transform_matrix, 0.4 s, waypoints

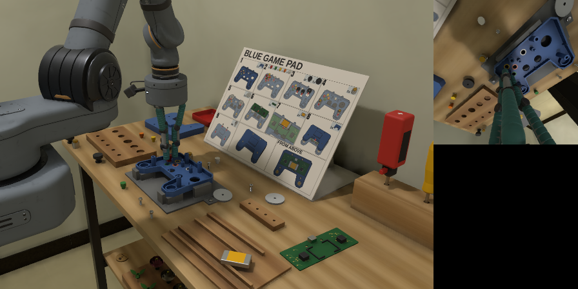R 462 188 48, 0 0 -100, 0 -100 0, 13. Base. Camera 13 -639 486, 54 74 -41, 81 -59 0
matrix: 1.000 0.001 -0.003 0.462 0.001 -1.000 0.005 0.188 -0.003 -0.005 -1.000 0.048; gripper: 0.013
base: 0.000 0.000 0.000

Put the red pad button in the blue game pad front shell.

matrix: 1.000 -0.003 0.000 0.462 -0.003 -1.000 0.008 0.188 0.000 -0.008 -1.000 0.053; gripper: 0.027
